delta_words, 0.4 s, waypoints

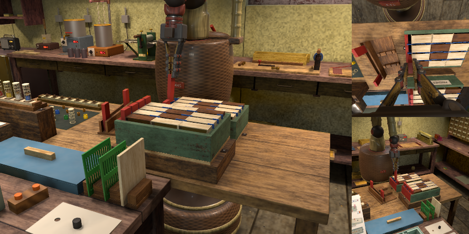R -19 262 1195, -6 98 -16, 91 -1 -41, 13. Base. Camera 1211, -1 35 94, 100 2 0

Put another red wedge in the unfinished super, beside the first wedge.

R left 5 down 17 near 11 tipaway 7 tipright 3 close 6 B500500500
